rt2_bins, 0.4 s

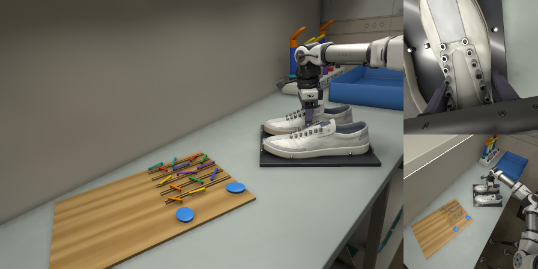R 648 -490 848, 0 0 -100, 57 -82 0, 64. Base. Camera 261 297 1212, 71 -58 -40, -67 -72 -14

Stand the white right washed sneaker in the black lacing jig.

0 128 128 128 128 128 128 59 128 128 128
